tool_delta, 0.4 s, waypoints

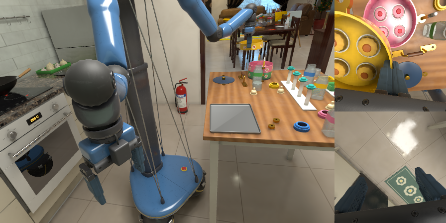R -134 319 293, 0 100 0, 67 0 74, 94. L 540 296 1381, 5 100 -2, -50 1 -87, 4. Base. Camera 519, -5 48 88, 99 10 0

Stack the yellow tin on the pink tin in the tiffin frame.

R500500500 L504503502499499533496 B500500500
